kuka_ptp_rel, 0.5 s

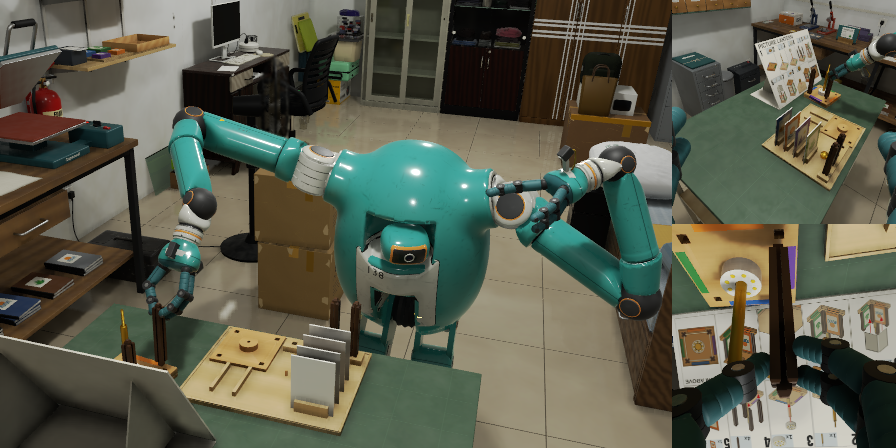R joints 108 109 -104 127 -124 44 155, 503 -404 167, 68 -4 -73, 6 100 0, 13, tips 0 -16 145, 12 14 147, -12 14 147. L joints 34 60 62 142 -60 89 -71, 279 247 414, 59 -75 -29, -78 -62 2, 126, tips 0 75 145, 12 -74 147, -12 -74 147. Torso joints 452. Base. Camera 1492 263 873, -88 -27 -40, -31 95 4

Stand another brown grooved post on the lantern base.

R: PTP_REL {A1 -1.17, A2 -0.28, A3 -0.55, A4 -1.16, A5 1.87, A6 -2.64, A7 -3.48}
R: GRIP(0.0)
